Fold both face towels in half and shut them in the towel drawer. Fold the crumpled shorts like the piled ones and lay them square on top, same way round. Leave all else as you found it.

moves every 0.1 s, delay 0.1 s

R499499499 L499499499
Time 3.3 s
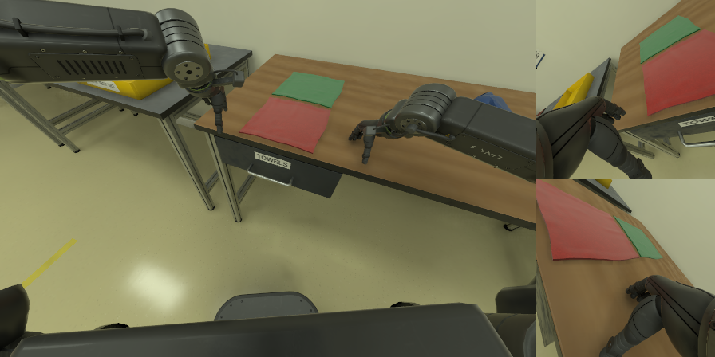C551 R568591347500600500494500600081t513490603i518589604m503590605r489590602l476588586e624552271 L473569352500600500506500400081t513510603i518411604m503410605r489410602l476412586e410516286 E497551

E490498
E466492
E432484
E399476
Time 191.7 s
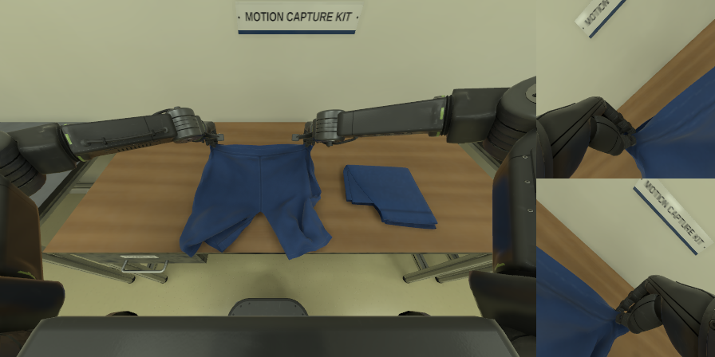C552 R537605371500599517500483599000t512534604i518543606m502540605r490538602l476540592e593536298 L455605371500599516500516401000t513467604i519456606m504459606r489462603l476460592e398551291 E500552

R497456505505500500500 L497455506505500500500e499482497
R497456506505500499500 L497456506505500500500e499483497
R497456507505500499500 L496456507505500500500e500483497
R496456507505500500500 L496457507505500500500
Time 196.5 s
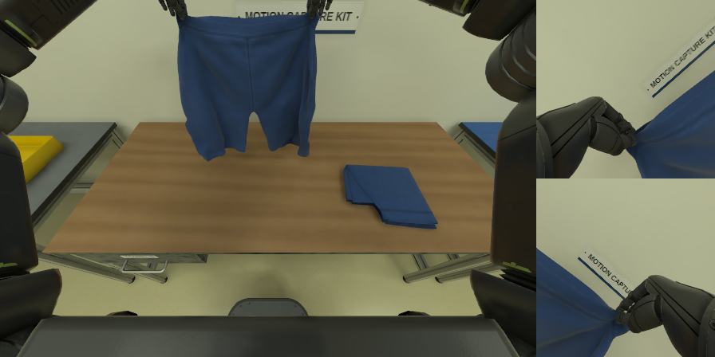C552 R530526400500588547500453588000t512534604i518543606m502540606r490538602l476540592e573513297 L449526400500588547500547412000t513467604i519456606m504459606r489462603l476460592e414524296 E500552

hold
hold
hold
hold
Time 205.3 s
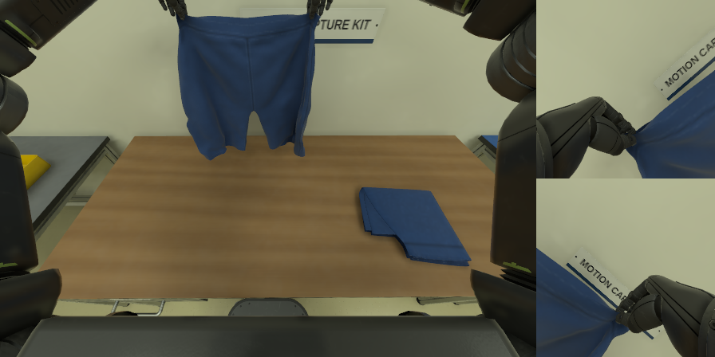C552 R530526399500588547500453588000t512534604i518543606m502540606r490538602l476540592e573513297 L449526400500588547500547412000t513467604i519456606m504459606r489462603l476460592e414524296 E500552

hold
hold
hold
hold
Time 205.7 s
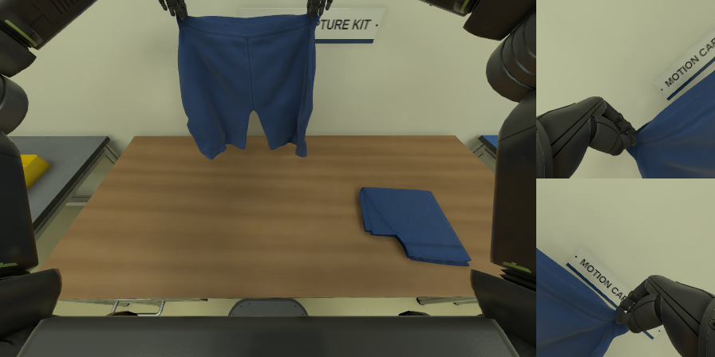C552 R530526399500588547500453588000t512534604i518543606m502540606r490538602l476540592e573513297 L449526400500588547500547412000t513467604i519456606m504459606r489462603l476460592e414524296 E500552

hold
hold
hold
hold
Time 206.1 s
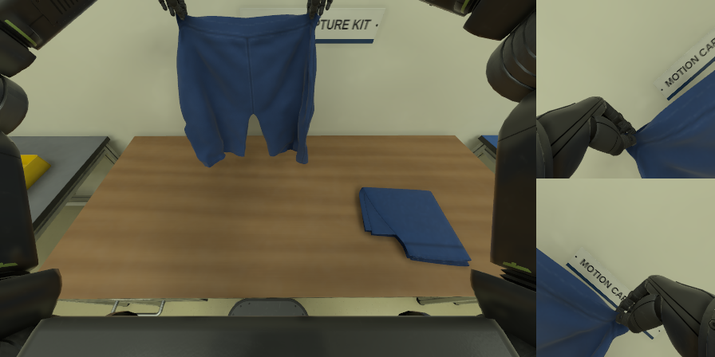C552 R530526399500588547500453588000t512534604i518543606m502540606r490538602l476540592e573513297 L449526400500588547500547412000t513467604i519456606m504459606r489462603l476460592e414524296 E500552

hold
hold
hold
hold
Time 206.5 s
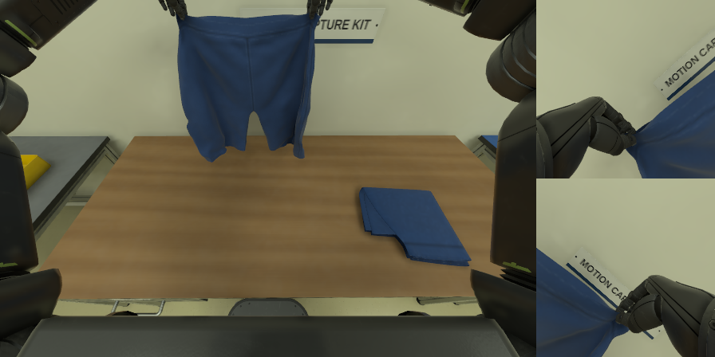C552 R530526399500588547500453588000t512534604i518543606m502540606r490538602l476540592e573513297 L449526400500588547500547412000t513467604i519456606m504459606r489462603l476460592e414524296 E500552

hold
hold
hold
hold
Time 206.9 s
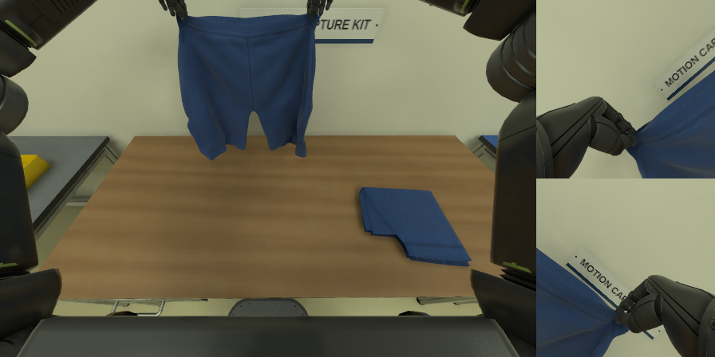C552 R530526399500588547500453588000t512534604i518543606m502540606r490538602l476540592e573513297 L449526400500588547500547412000t513467604i519456606m504459606r489462603l476460592e414524296 E500552

hold
hold
hold
hold
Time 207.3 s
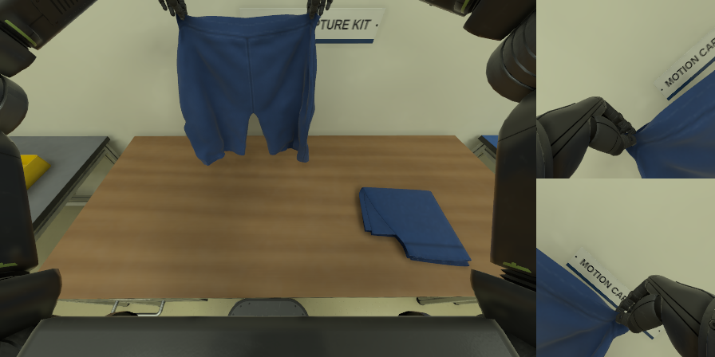C552 R530526399500588547500453588000t512534604i518543606m502540606r490538602l476540592e573513297 L449526400500588547500547412000t513467604i519456606m504459606r489462603l476460592e414524296 E500552

hold
hold
hold
hold
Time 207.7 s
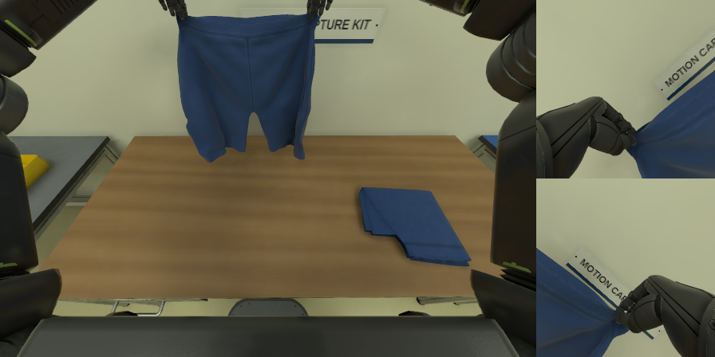C552 R530526399500588547500453588000t512534604i518543606m502540606r490538602l476540592e573513297 L449526400500588547500547412000t513467604i519456606m504459606r489462603l476460592e414524296 E500552

hold
hold
hold
hold
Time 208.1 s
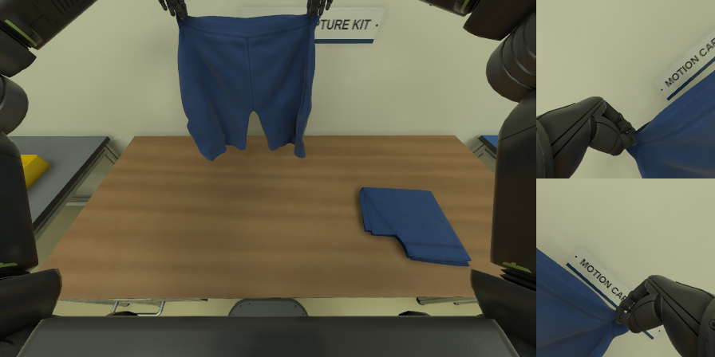C552 R530526399500588547500453588000t512534604i518543606m502540606r490538602l476540592e573513297 L449526400500588547500547412000t513467604i519456606m504459606r489462603l476460592e414524296 E500552

hold
hold
hold
hold
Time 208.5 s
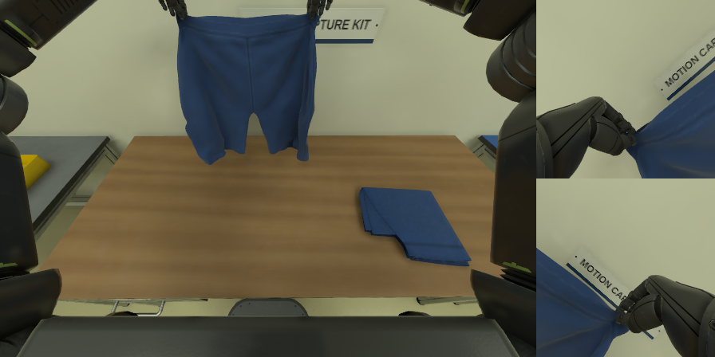C552 R530526399500588547500453588000t512534604i518543606m502540606r490538602l476540592e573513297 L449526400500588547500547412000t513467604i519456606m504459606r489462603l476460592e414524296 E500552

hold
hold
hold
hold
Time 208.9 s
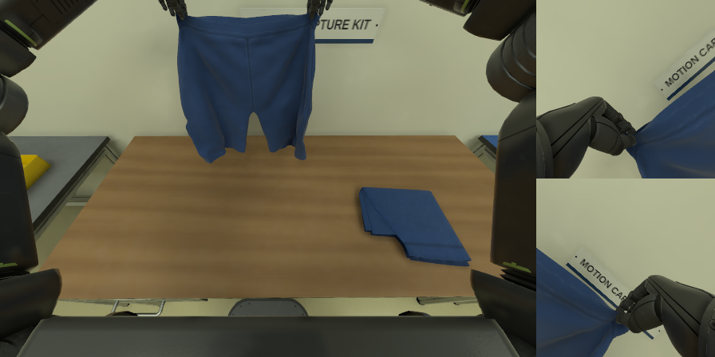C552 R530526399500588547500453588000t512534604i518543606m502540606r490538602l476540592e573513297 L449526400500588547500547412000t513467604i519456606m504459606r489462603l476460592e414524296 E500552

hold
hold
hold
R501501506502500500500 L501501506502500500500
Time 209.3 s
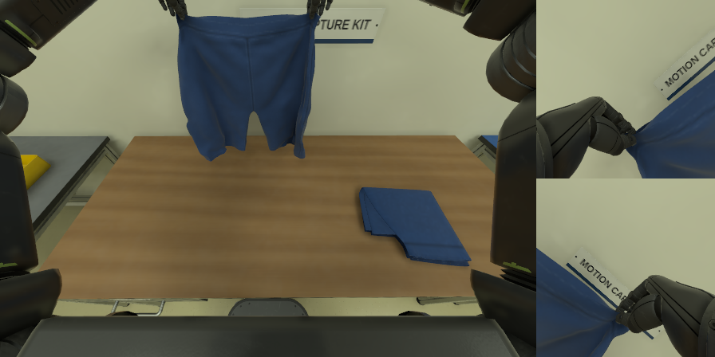C552 R530526399500588547500453588000t512534604i518543606m502540606r490538602l476540592e573513297 L449526400500588547500547412000t513467604i519456606m504459606r489462603l476460592e414524296 E500552

R501504515504500500500 L501504514505500500500
R500510524507500500500 L501509523508500500500
R500514527509500500500 L501513526510500500500
R500518521509500500500 L500518520509500501500
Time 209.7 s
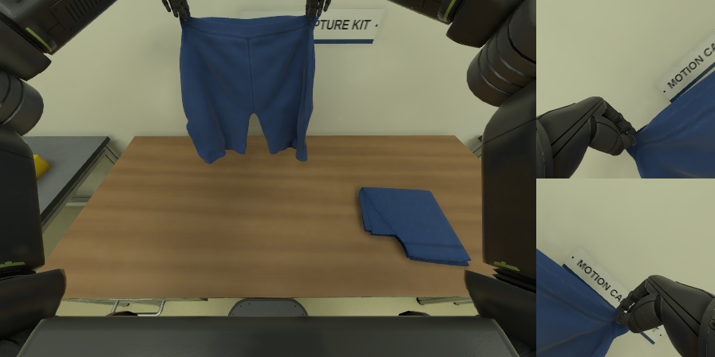C552 R530527405500586551500449586000t512534604i518543606m502540606r490538602l476540592e571515299 L449528406501586551500551414000t513467604i519456606m504459606r489462603l476460592e416526298 E500552

R500520511508500501500 L500520510507499501500
R501524498 L500524497
R501527488502500500500 L501527487501500500500
R501530481499500500500 L501529480e480511493
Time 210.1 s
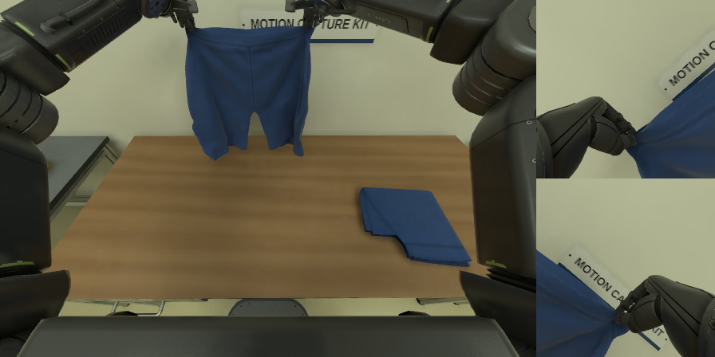C552 R530535409500582558500442582000t512534604i518543606m502540606r490538602l476540592e571519301 L449535409499582557500557418000t513467604i519456606m504459606r489462603l476460592e416531299 E500552

R501530478498500500500 L501529477498500500500
R501526476497500500500 L500525476497500500500
R501521474496500500500 L500521474496500500500
R501516471496500500500 L500516471496500500500
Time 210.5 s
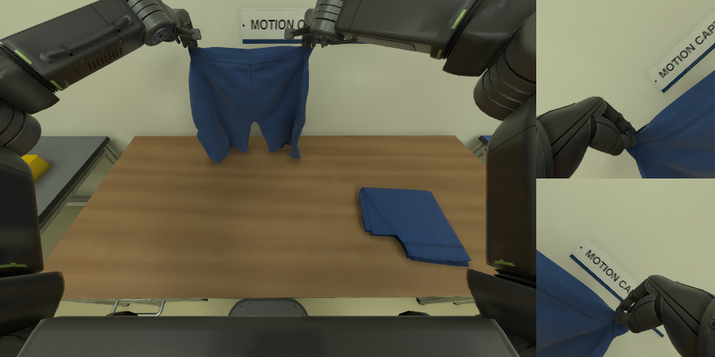C552 R530544403500583556500444583000t512534604i518543606m502540606r490538602l476540592e577520299 L449545403499583556500556417000t513467604i519456606m504459606r489462603l476460592e409534296 E500552

R501513468496500500500 L500513468496500500500
R501511465496500500500 L500511465496500500500
R501511464496500500500 L501510464496500500500e482502485
R501511463496500500500 L501510464495500500500e483499484
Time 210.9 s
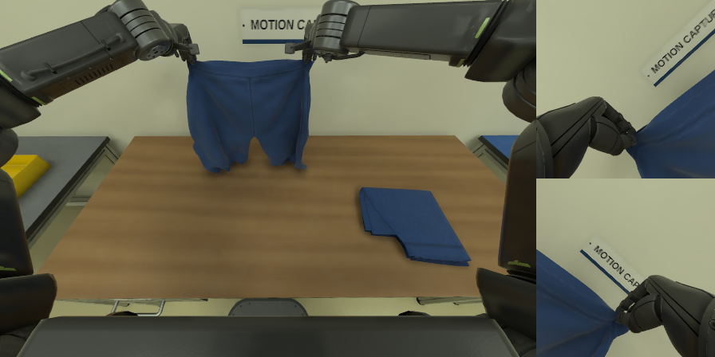C552 R530549393500585553500447585000t512534604i518543606m502540606r490538602l476540592e584519297 L449550393500585553500553415000t513467604i519456606m504459606r489462603l476460592e402536292 E500552

R501511464495500500500 L501510464495500500500
R501511465495500500500 L500511465495500500500
R501512466495500500500 L500513466496500500500
R501514467496500500500e510497492 L500514468496500500500
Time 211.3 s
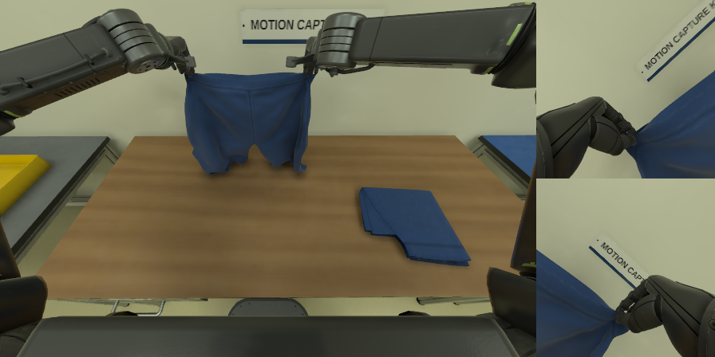C552 R530553382500587549500451587000t512534604i518543606m502540606r490538602l476540592e589518293 L449553381500587549500549413000t513467604i519456606m504459606r489462603l476460592e396536287 E500552

R500516469496500500500 L500516469496500500500
R501518470496500499500 L500518470495500500500
R501519471496500499500 L500519471495500500500
R501521472496500500500 L501521472495500500500
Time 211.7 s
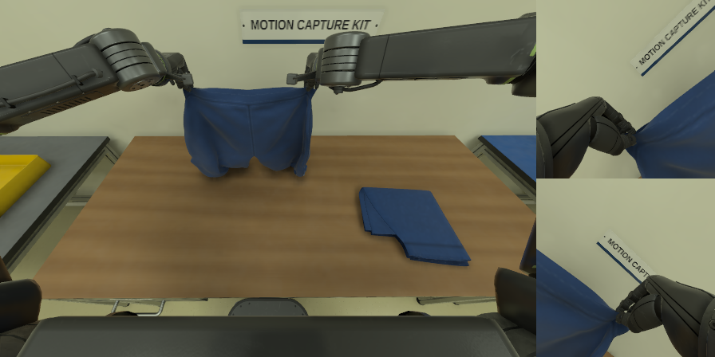C552 R530559372500589545500455589000t512534604i518543606m502540606r490538602l476540592e593517290 L449559372500589545500545411000t513467604i519456606m504459606r489462603l476460592e391539282 E500552

R501522472496500500500 L501521473496500500500
R501522474496500500500 L500521475496500500500
R501520477496500500500 L500520477
R500516482 L500517481497500500500
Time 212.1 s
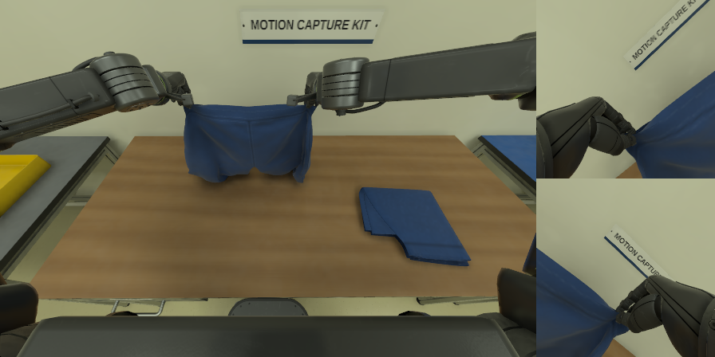C552 R530567363500591542500458591000t512534604i518543606m502540606r490538602l476540592e596519289 L449566363500591542501542409000t513467604i519456606m504459606r489462603l476460592e388541279 E500552

R500512486497500500500 L501512485e496502495
R500508491 L500507491498500500500e498499497
hold
R501501497
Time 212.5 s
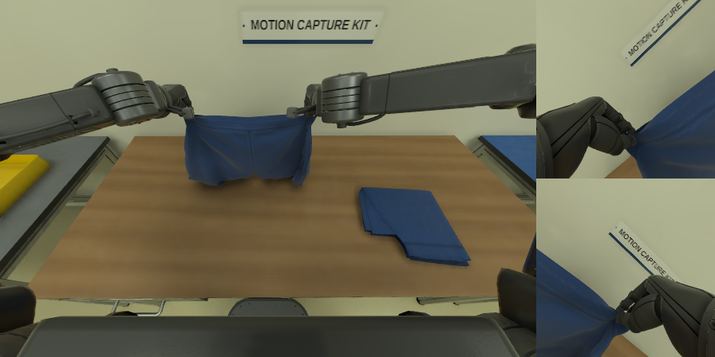C552 R530571359500592539500461592000t512534604i518543606m502540606r490538602l476540592e597520289 L449571359500592540500540408000t513467604i519456606m504459606r489462603l476460592e386543276 E500552

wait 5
L501498498
hold
hold
L500499498
hold
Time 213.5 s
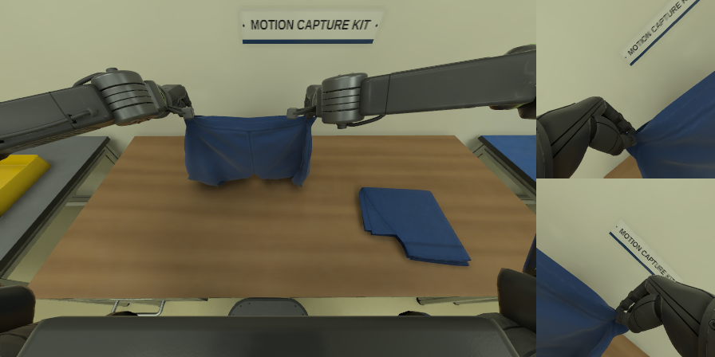C552 R530571359500592539500461592000t512534604i518543606m502540606r490538602l476540592e597520289 L449571359500592539500539408000t513467604i519456606m504459606r489462603l476460592e386542276 E500552

hold
R497502495 L496502495
R492506492499500500500 L492506492499500501500
R486511486 L487511487498500501500
R483515483498500500500 L483515483497500500500
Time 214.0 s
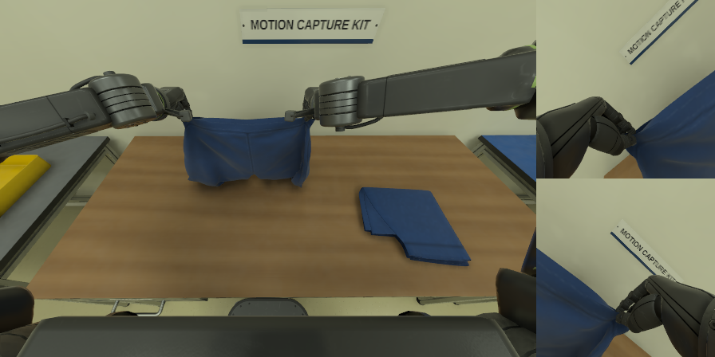C552 R528572357500592538500462592000t512534604i518543606m502540606r490538602l476540592e597520290 L447572357500592539500539408000t513467604i519456606m504459606r489462603l476460592e385543275 E500552

R481518480497500500500 L481518480497501500500
R481519480 L481519479497501500500
R482520479497500500500e482500511 L481520480497500500500
R484520480497499499500e480495509 L483521480496500500500
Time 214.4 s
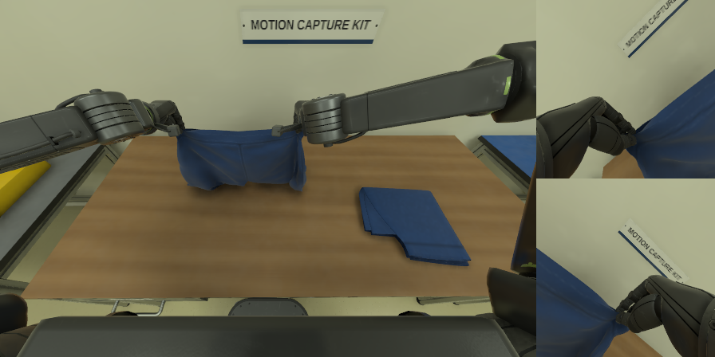C552 R522578352500593536500464593000t512534604i518543606m502540606r490538602l476540592e593521293 L441578351500593536500536407000t513467604i519456606m504459606r489462603l476460592e381546268 E500552

R486522480496499499500e478492508 L485522480496500500500
R487522480496500500500e479495508 L486522480496500501500
R487523480496500500500e481500509 L487523480496500500500
R488523480495500500500e480501509 L487523480496500500500
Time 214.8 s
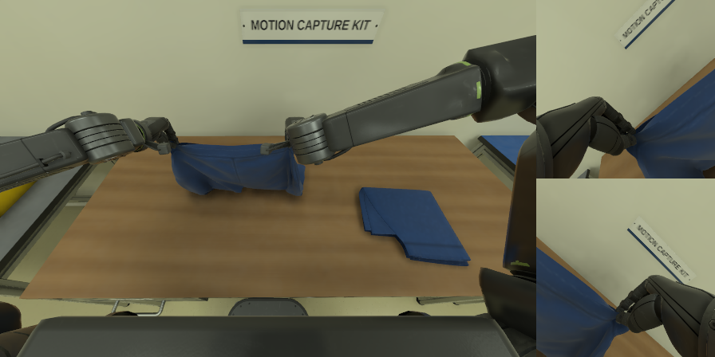C552 R517586345500595532500468595000t512534604i518543606m502540606r490538602l476540592e586520296 L436586345500595532500532405000t513467604i519456606m504459606r489462603l476460592e378549261 E500552

R489524479495500500500e478498508 L489524480495500500500
R490525479495500500500e478498508 L490524480495500500500
R491526479495500500500e477498507 L491525479495500500500
R492526480495500500500e476498506 L492525479495500500500
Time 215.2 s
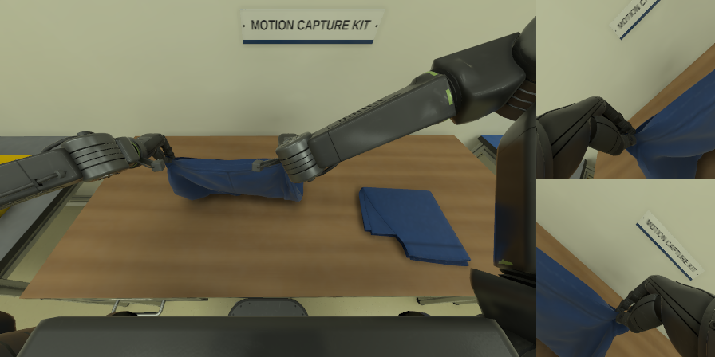C552 R513594339500596527500473596000t512534604i518543606m502540606r490538602l476540592e579519299 L432594339500596527500527404000t513467604i519456606m504459606r489462603l476460592e376552254 E500552

R494526480495500500500e479502507 L493526480495500501500
R495526480495500500500 L495526480495500501500
R497526480496500500500 L496526480495500500500
R499526480496500500500e494521511 L498526480495500500500
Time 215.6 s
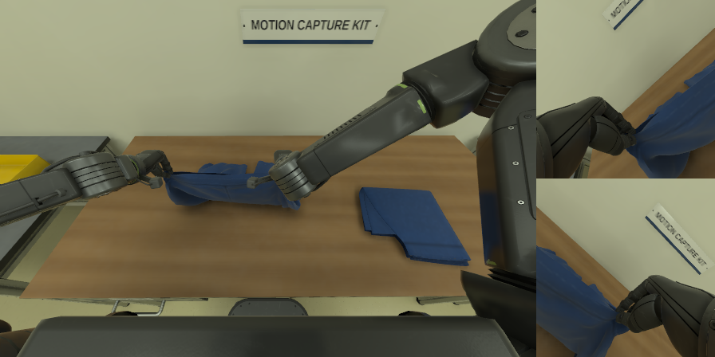C551 R511603332500598522500478598000t512534604i518543606m502540606r490538602l476540592e572520302 L430603332500598522500522402000t513467604i519456606m504459606r489462603l476460592e375554249 E500552

R500526480496500500500e496523511 L499526480496500500500
R501526480495500500500 L500526480496500500500
R501527480496500500500 L501527480496500500500
R502527479496500500500 L501527480495500500500
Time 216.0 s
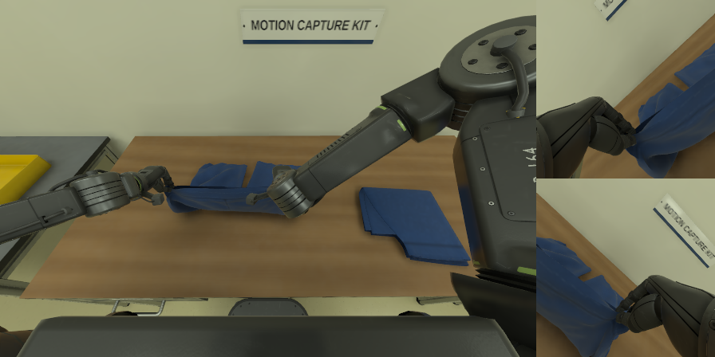C551 R510612326500599517500483599000t512534604i518543606m502540606r490538602l476540592e570527305 L429612326500599517500517401000t513467604i519456606m504459606r489462603l476460592e374556246 E500552

R502528480496500500500 L502527480495500500500
R502528480495500500500 L502527480495500500500
R502528481495500500500 L502528480495500500500
R502528482494500500500 L501528482494500500500
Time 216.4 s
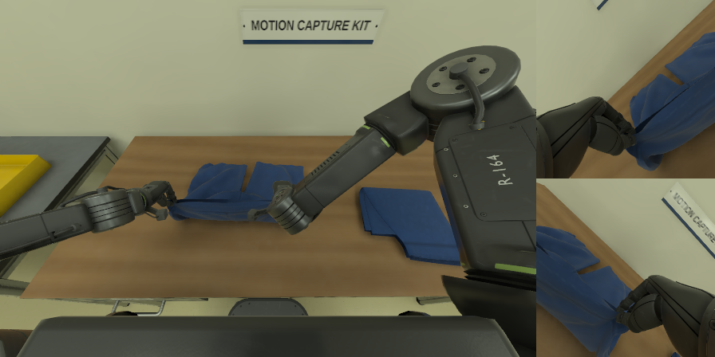C551 R510622320500599512500488599000t512535604i518543606m502541606r490538602l476540592e568534308 L429622320500599512500512401000t513467604i519456606m504459606r489462603l476460592e374557245 E500552

R502528483493500500500 L501528483493500500500
R501529483492500500500 L501529484493500500500
R501529484492500500500 L501529484492500501500
R501529485492500500500 L501529484492500501500
